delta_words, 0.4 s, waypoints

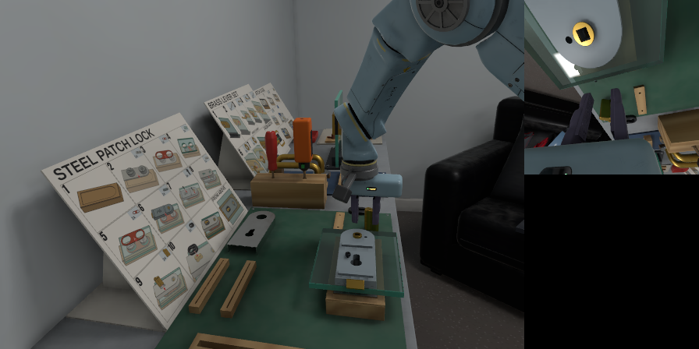R 165 340 656, -1 100 0, -94 -1 33, 27. Base. Camera 403, -3 34 94, 100 8 0

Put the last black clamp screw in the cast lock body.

R right 13 down 48 near 3 tipaway 0 B500500500
